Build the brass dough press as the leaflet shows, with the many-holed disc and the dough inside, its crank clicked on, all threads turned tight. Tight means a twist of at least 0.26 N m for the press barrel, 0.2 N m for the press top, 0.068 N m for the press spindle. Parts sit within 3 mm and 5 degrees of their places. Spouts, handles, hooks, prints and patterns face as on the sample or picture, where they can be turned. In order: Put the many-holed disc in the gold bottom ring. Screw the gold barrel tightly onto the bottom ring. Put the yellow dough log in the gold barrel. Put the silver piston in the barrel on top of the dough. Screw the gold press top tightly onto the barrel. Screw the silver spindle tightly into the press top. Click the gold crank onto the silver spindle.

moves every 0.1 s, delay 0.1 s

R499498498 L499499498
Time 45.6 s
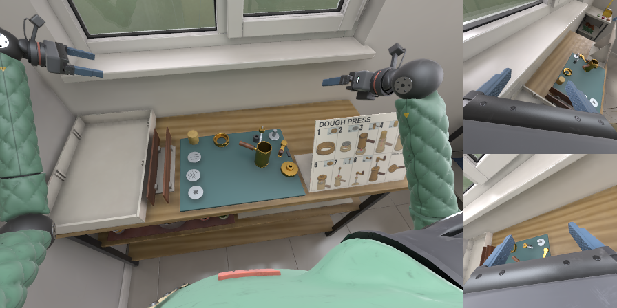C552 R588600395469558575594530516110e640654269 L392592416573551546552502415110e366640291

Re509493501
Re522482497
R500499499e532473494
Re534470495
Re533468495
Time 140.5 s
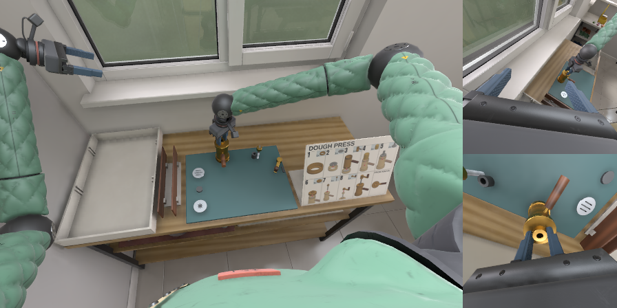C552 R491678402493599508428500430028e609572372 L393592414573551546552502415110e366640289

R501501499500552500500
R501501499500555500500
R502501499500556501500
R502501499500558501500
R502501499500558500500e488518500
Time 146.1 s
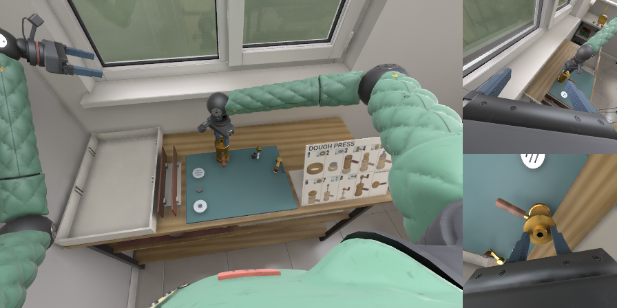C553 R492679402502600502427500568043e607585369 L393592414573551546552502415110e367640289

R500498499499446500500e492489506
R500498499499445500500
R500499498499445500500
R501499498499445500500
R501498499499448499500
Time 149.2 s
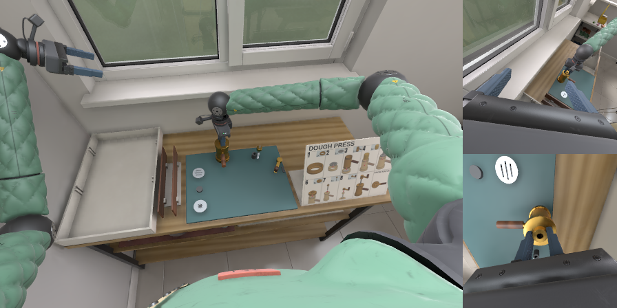C552 R492679402500600500478500598027e609589367 L393592414573551546552502415110e367640289

R502502499500557500500
R502502498500557500500
R502503498500558500500
R502503498500557500500e495517495
R502503498500556500500
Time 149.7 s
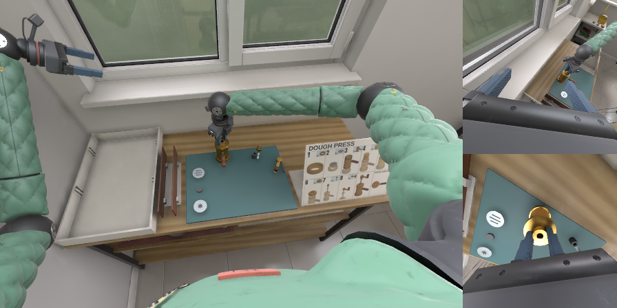C552 R492679402500600500564500577027e610596364 L393592414573551546552502415110e367640289

R502502498500557500500
R501503498500557500500
R501503498500556500500
R501502498500557500500e494519493
R501502498500557500500
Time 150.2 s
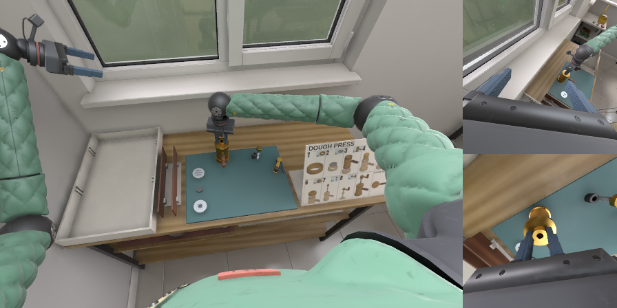C552 R492680402500600500597500476027e610604361 L393592414573551546552502415110e367640289

R501502498500557500500
R501502498500557501500
R501502498500558501500e493520492
R501501498500555500500
R500501498500539500500
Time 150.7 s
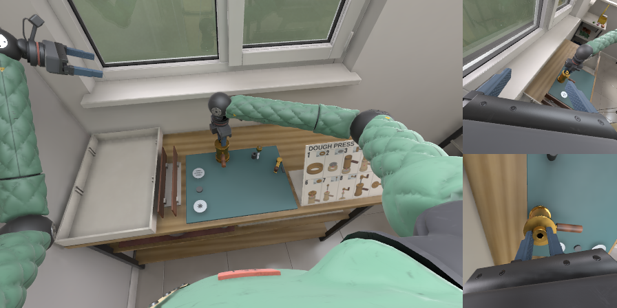C552 R492680402500600500531500405027e610613356 L393592415573551546552502415110e367640289

R500500499500518500500
hold
hold
R501500499500500501515
hold
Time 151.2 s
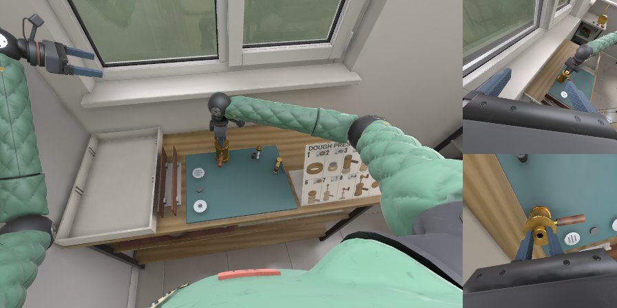C552 R492680402500600500496500400027e609617354 L393592415573551546552502415110e366640289

hold
R500499499500500500500
R500499499500499500500
R500498499500482500500
R501497499500461500500
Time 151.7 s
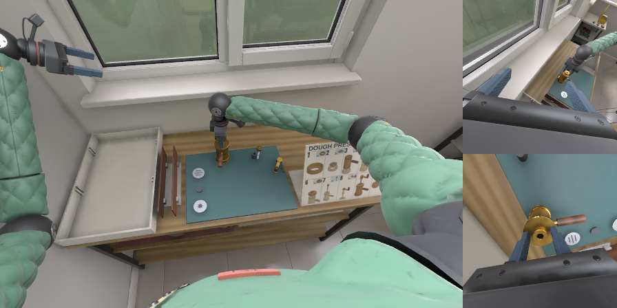C552 R492680402500600500497500400042e609617354 L393592414573551546552502415110e366640289

R501497499500448500500
R501498499500445500500e496481513
R500498499500444500500
R501498500500444500500
R500498499500444501500
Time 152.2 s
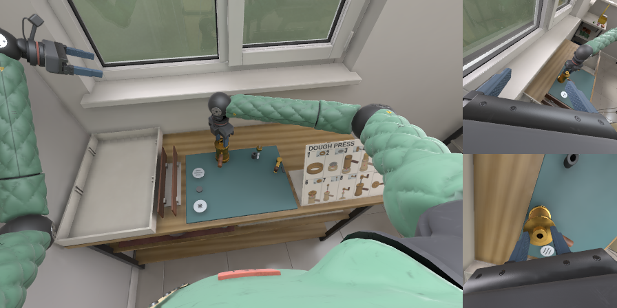C552 R492680402500600500573500431042e610608359 L393592414573551546552502415110e366640289

R501499498500444500500
R501498499500445500500
R501499499500445500500e495485509
R501498499500444501500
R500499499500444500500
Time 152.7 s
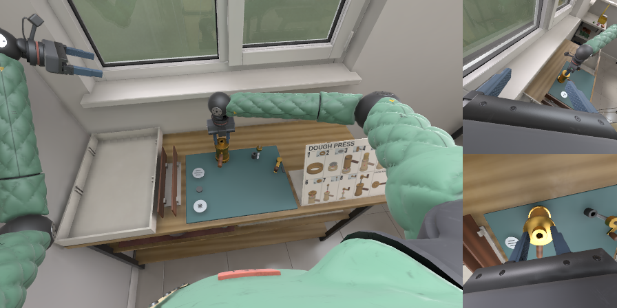C552 R492680402500600500597500524042e610600362 L393592414573551546552502415110e366640289

R500499499500444500500
R500498499500445500500
R501498499500444500500e493486508
R501498499500444500500
R501498499500445500500
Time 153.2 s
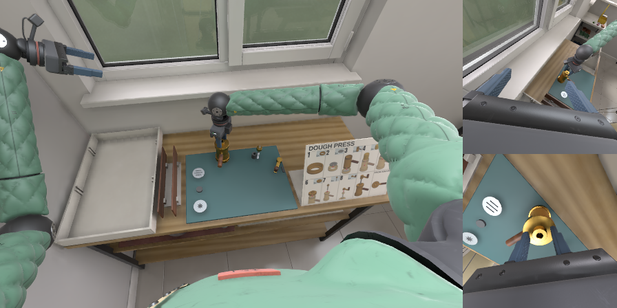C553 R492680402500600500532500595042e609592366 L393592414573551546552502415110e366640289

R501499499500444500500
R500499499500444500500
R500498499500444500500
R501498499499444500500e491488507
R501498499499445500500
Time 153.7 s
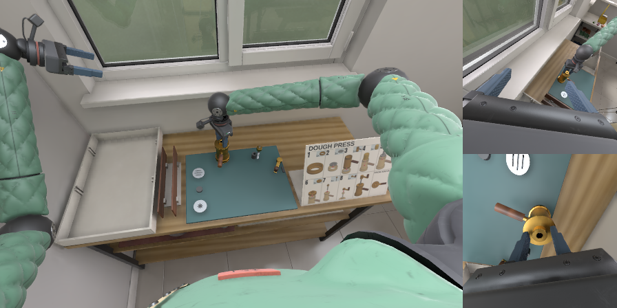C553 R492680402500600500438500579042e608586368 L393592414573551546552502415110e366640289

R501498499500445500500
R500499499500445500500
R500499499500447500500
R500499499500450500500e490491506
R501498499500465500500
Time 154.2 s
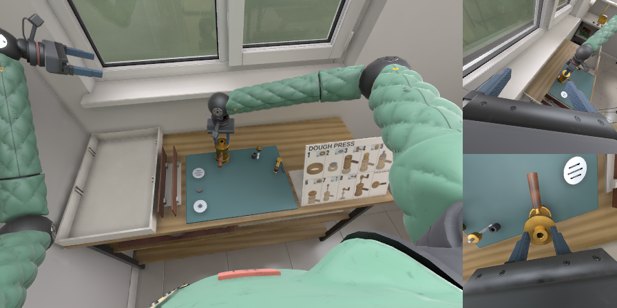C553 R492680402500600500400500491042e606580371 L393592414573551546552502415110e367640289

R501498499500481500500
R501499498500493500500
hold
hold
R500498499500500500460
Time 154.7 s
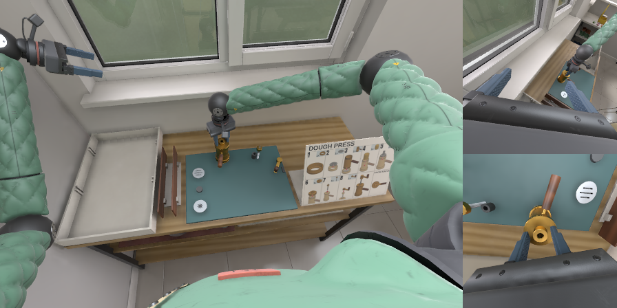C553 R492680402500600500409500458042e606577372 L393592414573551546552502415110e367640289

R500498499500500500460
R500498499500500500466
R501499500
hold
R501502500
R501507500500502500500
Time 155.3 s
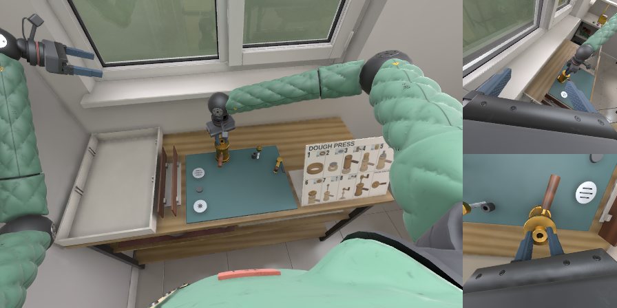C552 R492680402500600500409500458028e606577372 L393592414573551546552502415110e367640289

R501509500500519500500
R501510500500541500500
R501510499500554500500
R502509499500559500500
R503510499500560500500e497519496
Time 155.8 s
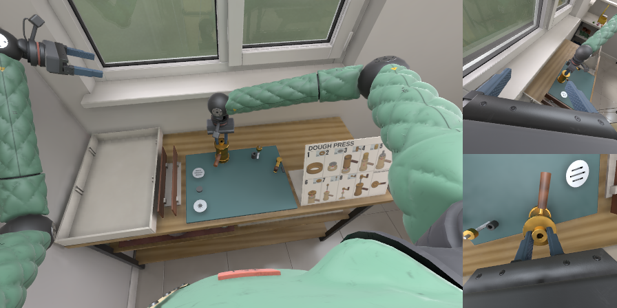C552 R491681403500600500400500504028e606581372 L392592415573551546552502415110e367640290

R503510499500561500500
R502511498500560500500
R502512498500559500500
R503513498500560500500
R503513499500561500500
